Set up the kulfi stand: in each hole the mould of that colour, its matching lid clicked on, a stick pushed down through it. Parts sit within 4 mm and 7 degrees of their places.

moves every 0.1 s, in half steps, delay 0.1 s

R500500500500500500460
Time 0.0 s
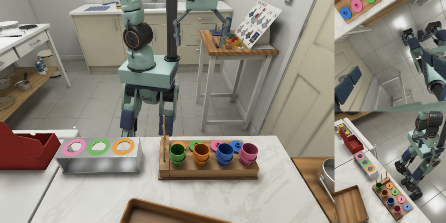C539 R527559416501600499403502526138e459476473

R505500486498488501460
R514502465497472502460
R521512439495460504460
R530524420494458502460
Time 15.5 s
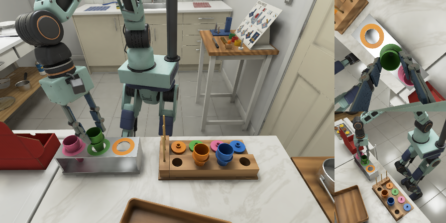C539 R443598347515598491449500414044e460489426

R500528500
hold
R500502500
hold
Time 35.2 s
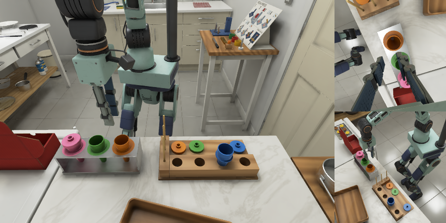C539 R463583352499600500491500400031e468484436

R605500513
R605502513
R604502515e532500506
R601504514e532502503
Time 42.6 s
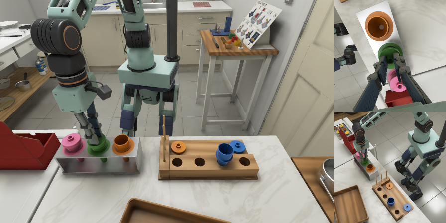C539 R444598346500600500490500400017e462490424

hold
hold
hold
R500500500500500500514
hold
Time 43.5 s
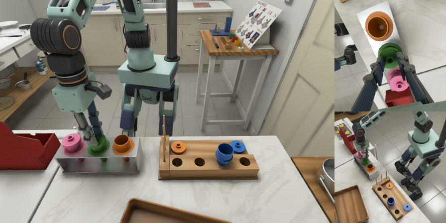C539 R444598346500600500491500400031e462490424

R504486502
R510460503e512490516
R533446508
R571450514
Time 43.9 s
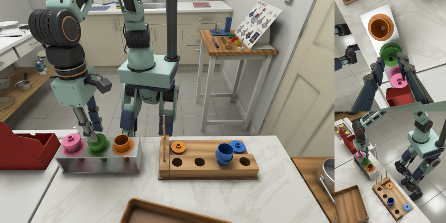C539 R445593347500600500490500400031e463489426

R597464519
R607478522
R610488523
R610492523
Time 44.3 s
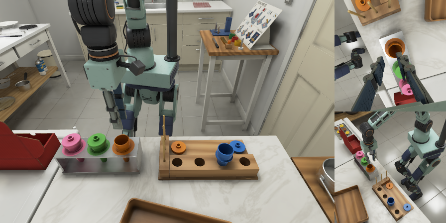C539 R466585351500600500491500400031e469485434

R608496521
R610496520
R608500521
R607506522
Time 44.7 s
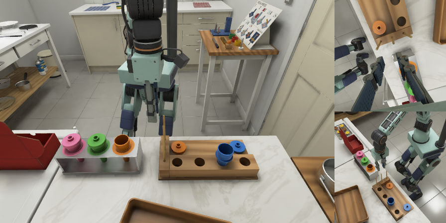C539 R490584356499600500490500400031e475483438

R589534518
R553574510
R525602504e528522467
R508610501e527526462
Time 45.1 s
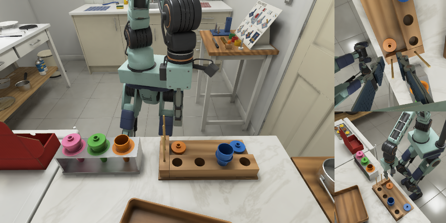C539 R507598360499600500490500400031e482487433

R500598500
R497580500
R499550498
R500522500
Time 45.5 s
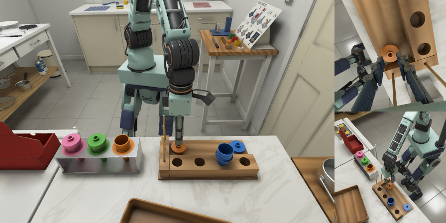C539 R507616360500600500490500400031e486492426

hold
hold
hold
R498514501
R498528501
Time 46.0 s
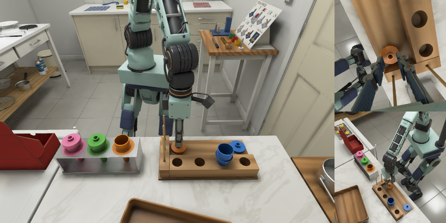C539 R507617360500600500490500400031e486492425

R499530498
R500524500
R500514500
R500506500
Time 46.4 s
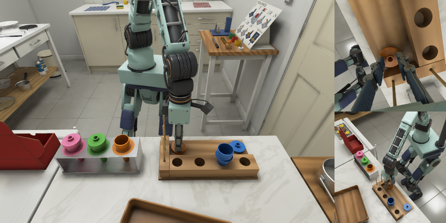C539 R507623360500600500490500400031e487494423

hold
hold
R500500500500500500480
hold
hold
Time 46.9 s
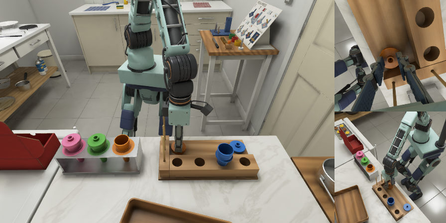C539 R507623360500600500490500400028e487494423

hold
hold
hold
R500486500500500500493
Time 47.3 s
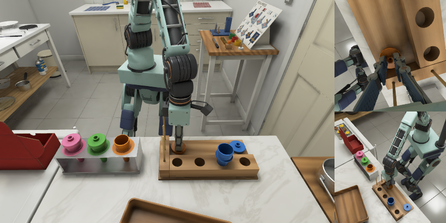C539 R507623360500600500490500400017e487494423

R500462500500500500504
R500436500
R500416500
R500402500
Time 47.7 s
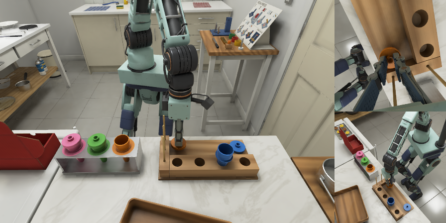C539 R507613360500600500491500400017e484490429

R500400503
R498402501
R494400499
R478416494
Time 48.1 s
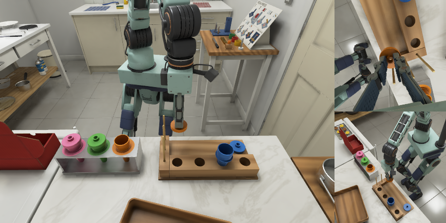C539 R506591360500600500491500400017e480484438

R454442485
R430474477
R412502473e487502490
R408520471
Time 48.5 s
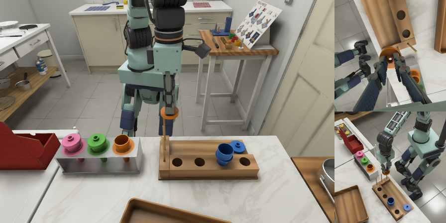C539 R495580356500600500491500400017e476484438

R408526471
R407528473
R407530473
R422530476
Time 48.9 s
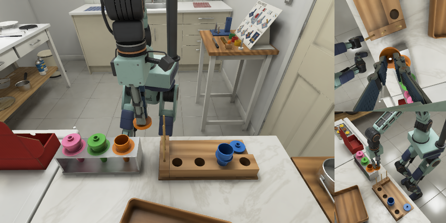C539 R474586350500600500491500400017e471486432

R442530483
R466524488
R486512495
hold
